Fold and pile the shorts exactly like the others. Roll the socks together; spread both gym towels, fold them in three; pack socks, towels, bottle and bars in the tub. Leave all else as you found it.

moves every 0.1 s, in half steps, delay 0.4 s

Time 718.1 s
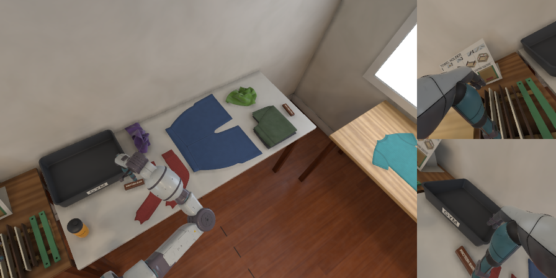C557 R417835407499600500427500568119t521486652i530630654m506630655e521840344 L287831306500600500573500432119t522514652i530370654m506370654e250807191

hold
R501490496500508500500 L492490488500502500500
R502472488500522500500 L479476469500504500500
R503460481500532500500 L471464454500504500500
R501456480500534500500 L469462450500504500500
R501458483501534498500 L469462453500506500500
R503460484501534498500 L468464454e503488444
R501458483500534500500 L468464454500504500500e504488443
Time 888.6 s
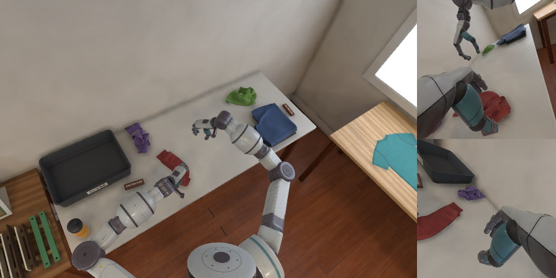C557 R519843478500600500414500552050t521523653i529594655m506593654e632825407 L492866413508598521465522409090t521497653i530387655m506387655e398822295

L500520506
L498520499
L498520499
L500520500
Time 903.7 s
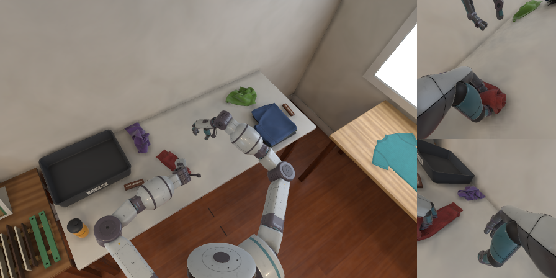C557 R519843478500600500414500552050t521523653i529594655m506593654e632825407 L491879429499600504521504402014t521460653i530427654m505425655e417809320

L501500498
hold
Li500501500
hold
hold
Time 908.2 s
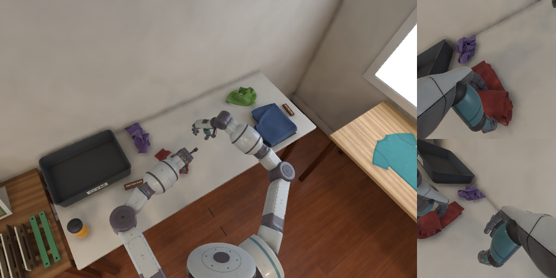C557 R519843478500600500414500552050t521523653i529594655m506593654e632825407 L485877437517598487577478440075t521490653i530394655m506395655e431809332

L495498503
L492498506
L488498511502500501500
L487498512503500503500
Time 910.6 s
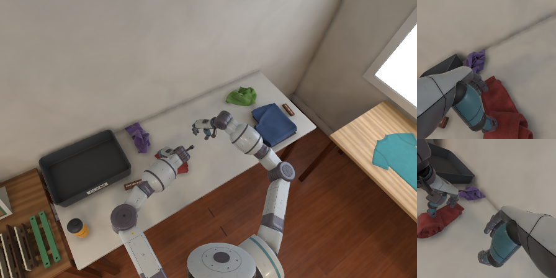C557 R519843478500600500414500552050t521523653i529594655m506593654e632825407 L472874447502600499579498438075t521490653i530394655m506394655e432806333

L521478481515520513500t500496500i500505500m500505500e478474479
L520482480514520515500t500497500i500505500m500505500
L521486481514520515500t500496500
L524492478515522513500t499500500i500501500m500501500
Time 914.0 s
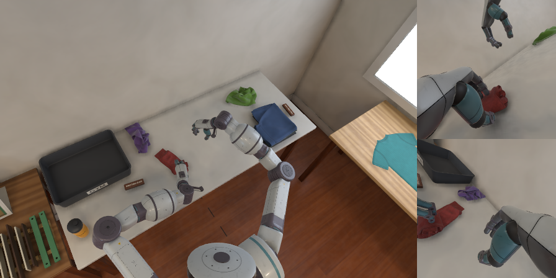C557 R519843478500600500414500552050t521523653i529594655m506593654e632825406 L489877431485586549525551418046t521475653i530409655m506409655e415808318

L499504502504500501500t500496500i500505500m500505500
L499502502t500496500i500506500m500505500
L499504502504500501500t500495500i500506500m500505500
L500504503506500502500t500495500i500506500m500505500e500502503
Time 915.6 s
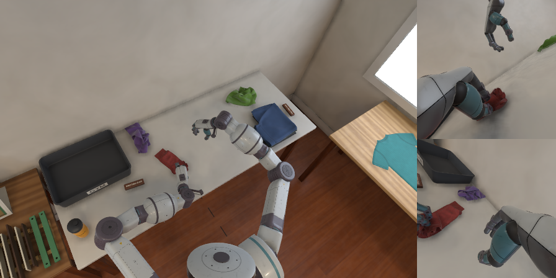C557 R519843478500600500414500552050t521523653i529594655m506593654e632826407 L488879433482577561523564427004t521458654i530434656m505433656e415815319

Lm501510495
hold
hold
hold
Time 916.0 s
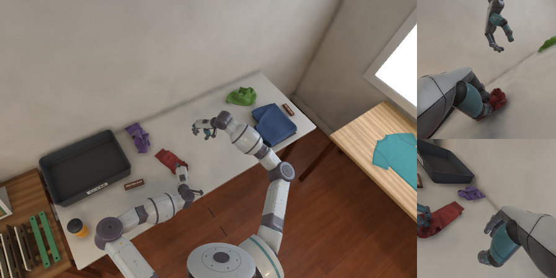C557 R519843478500600500414500552050t521523653i529594655m506593654e632826407 L489879433481576562522565427001t521457654i528437655m506436655e415815319

hold
L498494506490494497500e506480505
L494486510480488493500
L494482513474486491500
L491484513472486489500e518462513
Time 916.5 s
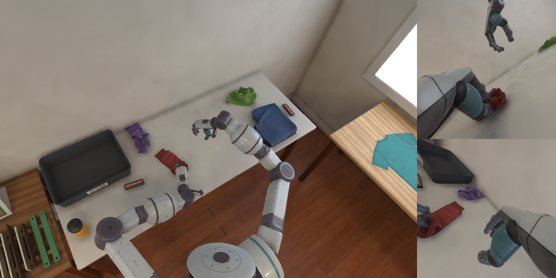C557 R519843478500600500414500552050t521523653i529594655m506593654e632826407 L488879433481576562523565427000t522458654i532439654m506438654e415815319

L488480514472486489500
L487478515474486491500
L487482515475486489500
L484482518475486486500
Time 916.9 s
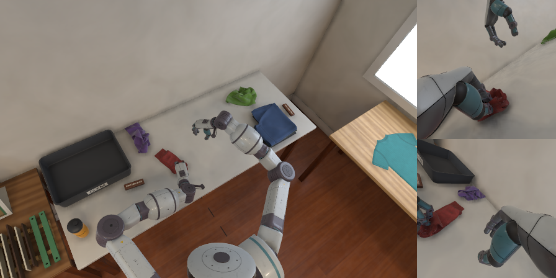C557 R519843478500600500414500552050t521523653i529594655m506593654e632826407 L487877435481585549532553421000t522458654i532440654m506439654e417811321

L482484518475486486500e513478509
L480484520475486486500
L480486520475486486500
L480488520476486485500
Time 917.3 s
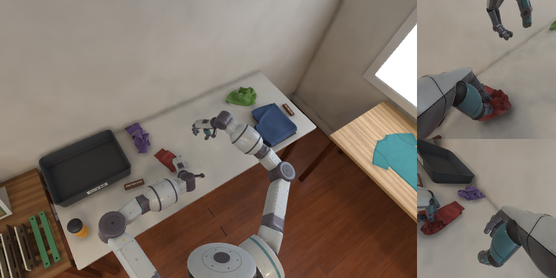C557 R519843478500600500414500552050t521523653i529594655m506593654e632825406 L485873437485594530544534417000t522458654i532440654m506439653e421804323

L477490520478486486500
L477492520479486485500
L479496522477486483500e521504518
L477498520477486483500e524506521
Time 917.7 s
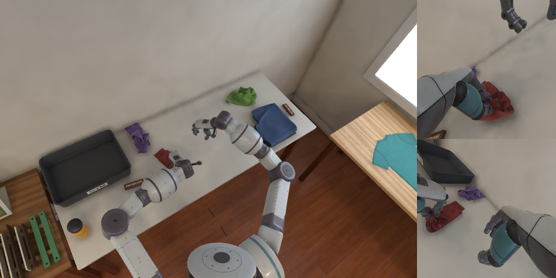C557 R519843478500600500414500552050t521523653i529594655m506593654e632825406 L481870441493599511555513418000t521458654i532440654m506440653e424802326

L477498520480486483500e523510519
L479498519483488483500e521510518
L487502510488492490500
hold
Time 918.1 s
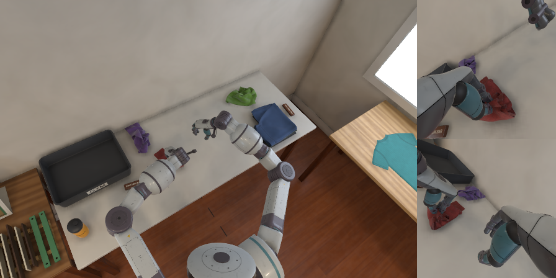C557 R519843478500600500414500552050t521523653i529594655m506593654e632825407 L477869444505600494564493423000t521458654i532441654m506440653e428803329

hold
hold
L489506507492494491500
L481516513483488483500
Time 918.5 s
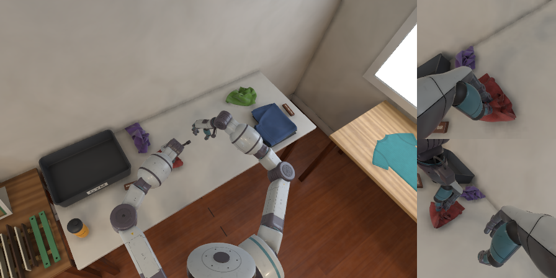C557 R519843478500600500414500552050t521523653i529594655m506593654e632825407 L474869447516598484568478430000t520459654i532441654m506440653e432805333

L480522517478486479500
L486520517481486479500
L484516513481486479500
L484514510483486480500
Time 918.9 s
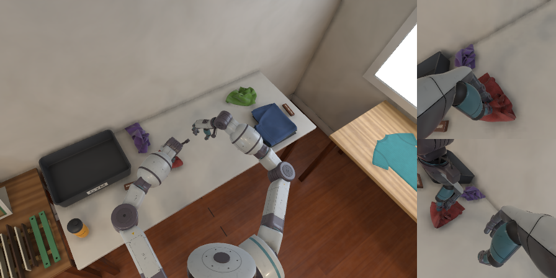C557 R519843477500600500414500552050t521523653i529594655m506593654e632825407 L473869448520596481569473433000t520459654i532441654m506440653e433805333

L481514513484486479500
L483512514484486479500
L483510514484486479500
L484506513487488481500
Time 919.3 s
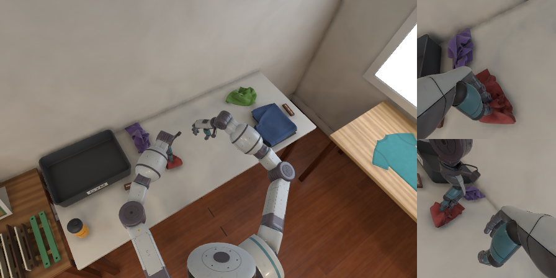C557 R519843478500600500414500552050t521523653i529594655m506593654e632825407 L470873450538588471569452446000t520459654i532442653m506440653e440812338

L490504505493492489500
L499502502
hold
hold
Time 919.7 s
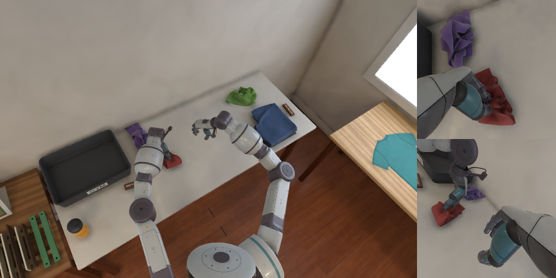C557 R519843478500600500414500552050t521523653i529594655m506593654e632825407 L466874453554577466565436459000t520459654i532442653m506440653e450816344

hold
L496502505499502502500
L492504506500504500500
L492504509500506500500
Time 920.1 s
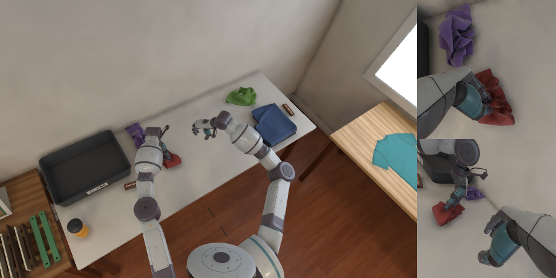C557 R519843478500600500414500552050t521523653i529594655m506593654e632825407 L466875454558574466564433461000t519459654i532442653m506440653e455817346

L492506509
L495504509500504500500
L493504505500504500500e574498521
L499502502e555498516
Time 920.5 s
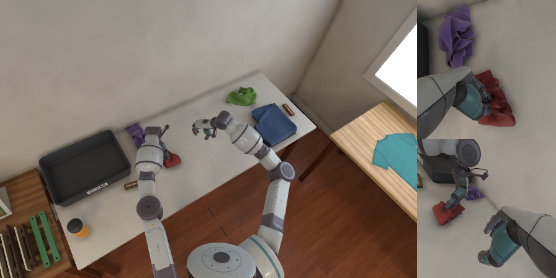C557 R519843478500600500414500552050t521523653i529594655m506593654e632825407 L465875455557574465563433460000t519459654i532442653m506440653e458817348

hold
hold
hold
hold
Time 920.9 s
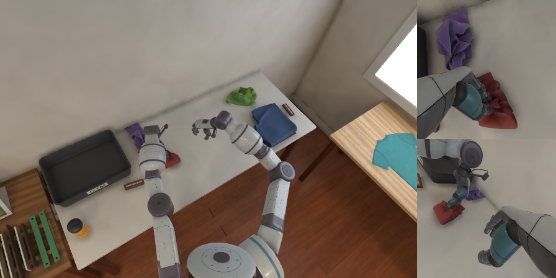C557 R519843478500600500414500552050t521523653i529594655m506593654e632825407 L463876456556574464561433459000t519459654i532442653m506440653e471817352

hold
hold
L499496502503500505500t505469489i497513494m500504497e445506487
L500494500505500510500t503483494i498500499m500494500e397514467
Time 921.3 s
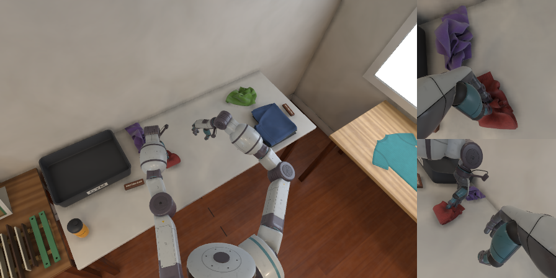C557 R519843478500600500414500552050t521523653i529594655m506593654e632825407 L463876456556574463562433459000t519459654i532442653m506440653e474817352

L498494493508500509500t502507500i500477504m500475503
L502500488508500509500t503521500i501468501m500471503
L501494496509500511500t502527500i499472499m500478500
L499496502513500516500t501517499i499484498m500485499
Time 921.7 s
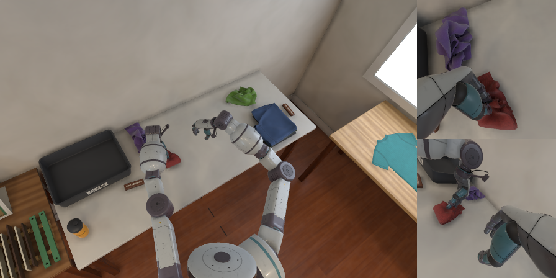C557 R519843478500600500414500552050t521523653i529594655m506593654e632825406 L464875457554576464564435458000t519458654i530441654m506440653e470817351

L496500505514500520500t500506500i500492499
L493502505514500520500i500494499m500496500
L490502505513500519500i500497500
L492500506513500519500t500499500
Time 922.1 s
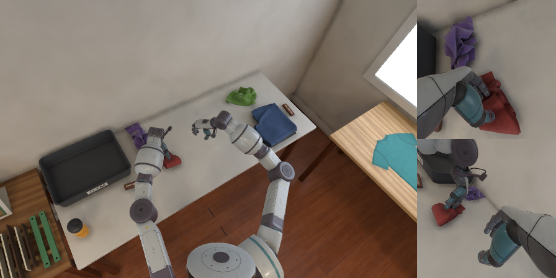C557 R519843478500600500414500552050t521523653i529594655m506593654e632826407 L463875455546583469569444454047t521478653i530409655m506410654e451819345

L493500505513500519500e481488489
L493500505513500516500i500501500e482488490
L492500506511500515500
L490502505508500512500
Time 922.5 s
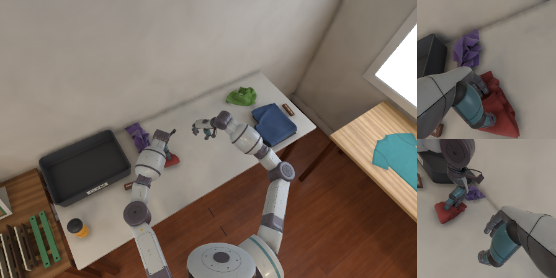C557 R519843478500600500414500552050t521523653i529594655m506593654e632826407 L461876456533592478576460449056t521481654i530403654m506404654e444818341

L492502506508500512500
L492500506508500512500
L492500506508500512500
L490498505508500512500
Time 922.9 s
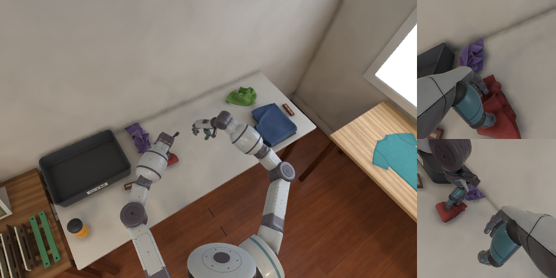C557 R519843478500600500414500552050t521523653i529594655m506593654e632825406 L459876458522597486580474446055t521480653i530404654m506404654e441816339

L492500506509500511500
L492500506509500511500
L492500506508500512500
L490498505508500512500
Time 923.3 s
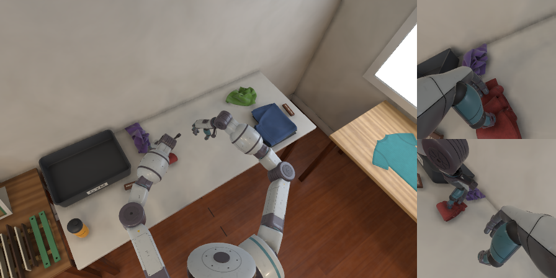C557 R519843478500600500414500552050t521523653i529594655m506593654e632825407 L457876459513599491582484445055t521480653i530404654m506404654e439816338

L495498503505500510500
L496500502
hold
hold
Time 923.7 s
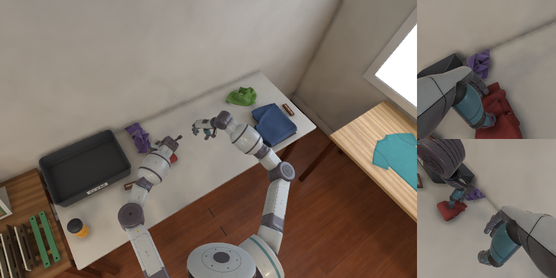C557 R519843478500600500414500552050t521523653i529594655m506593654e632825407 L455876461505600498583495444055t521480653i530404654m506404654e438815337

hold
L501490498505502504500t500501500i500499500m500499500
L504480498506504508500e491478492
L505476497508504509500
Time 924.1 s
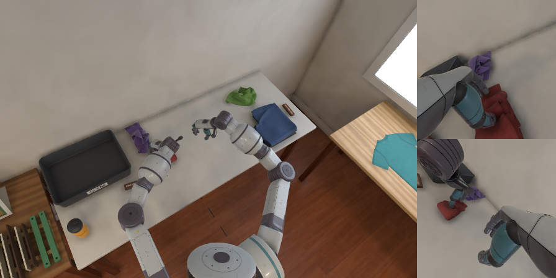C557 R519843478500600500414500552050t521523653i529594655m506593654e632825406 L454876461502600499583498444055t521480653i530404654m506404654e438815337

L507476495507506511500t500501500i500499500m500499500
L513476490508508512500
L520474486511510515500
L523476480513512516500
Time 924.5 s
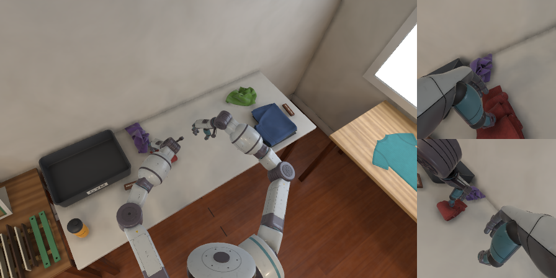C557 R519843478500600500414500552050t521523653i529594655m506593654e632825407 L454873461498600502582503443056t521481653i530404654m506403654e437813336

L525476477513512516500
L528486474515512516500
L532498469515514516500e474484478
L531504466515516516500
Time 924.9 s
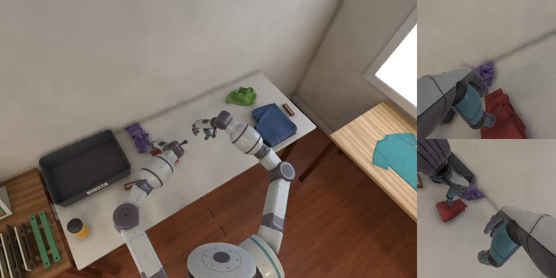C557 R519843478500600500414500552050t521523653i529594655m506593654e632825406 L457868459488599510577515439058t521481653i530403654m506403654e434809334

L530502465515516516500
L533504465515516513500
L529504467515514513500e485496487
L520502480509508508500
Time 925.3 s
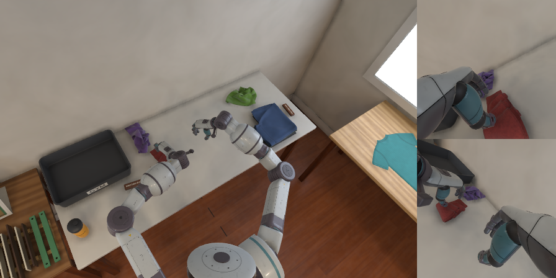C557 R519843478500600500414500552050t521523653i529594655m506593654e632825406 L463865453478595523568532434058t521481653i530403654m506403654e429805330

hold
L500500500
hold
L498502499t500502500i500498500m500498500
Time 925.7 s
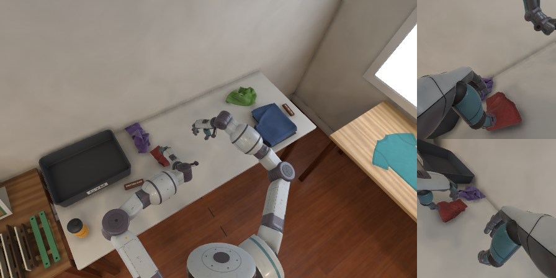C557 R519843478500600500414500552050t521523653i529594655m506593654e632825407 L469866447471589536556546432058t521481653i530403654m506403654e424804326

L501508498500502500500t500503500i500497500
L503516497502504501500m500498500
L503520497502506501500t500501500
L503520497502506501500
L503522497505502504500
